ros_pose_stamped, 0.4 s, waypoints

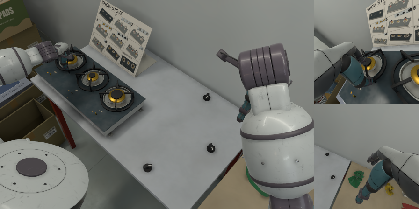R 718 -171 582, 0 0 -100, 100 0 0, 119, tips 21 -14 152, 30 130 154, 6 130 155. L 535 808 132, 10 13 -99, -60 -78 -17, 27, tips 21 -25 153, 22 -90 155, 9 -55 79. Base. Camera 188 -366 1183, 40 48 -78, 77 -63 1
right_pose: {position: {x: 0.7181, y: -0.1711, z: 0.5817}, orientation: {x: -0.707, y: -0.707, z: -0.002, w: 0.001}}
right_gripper: {position: 0.1190}
right_thumb: {thumb_x: 0.0213, thumb_y: -0.0136, thumb_z: 0.1519}
right_index: {index_x: 0.0299, index_y: 0.1296, index_z: 0.1536}
right_middle: {middle_x: 0.0057, middle_y: 0.1303, middle_z: 0.1545}
left_pose: {position: {x: 0.5352, y: 0.8079, z: 0.1319}, orientation: {x: -0.943, y: 0.321, z: -0.028, w: 0.079}}
left_gripper: {position: 0.0274}
left_thumb: {thumb_x: 0.0214, thumb_y: -0.0246, thumb_z: 0.1531}
left_index: {index_x: 0.0219, index_y: -0.0900, index_z: 0.1548}
left_middle: {middle_x: 0.0088, middle_y: -0.0548, middle_z: 0.0788}
base: {forward: 0.0000, left: 0.0000, turn_left: 0.000}

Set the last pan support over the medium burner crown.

right_pose: {position: {x: 0.7175, y: -0.1714, z: 0.5820}, orientation: {x: -0.707, y: -0.707, z: -0.002, w: 0.001}}
right_thumb: {thumb_x: 0.0212, thumb_y: -0.0135, thumb_z: 0.1519}
right_index: {index_x: 0.0300, index_y: 0.1295, index_z: 0.1536}
left_pose: {position: {x: 0.5356, y: 0.8082, z: 0.1243}, orientation: {x: -0.943, y: 0.321, z: -0.030, w: 0.082}}
left_gripper: {position: 0.0123}
left_thumb: {thumb_x: 0.0233, thumb_y: -0.0519, thumb_z: 0.1470}
left_index: {index_x: 0.0260, index_y: -0.0624, index_z: 0.1475}
left_middle: {middle_x: 0.0088, middle_y: -0.0549, middle_z: 0.0787}
base: {forward: -0.0002, left: 0.0001, turn_left: 0.000}
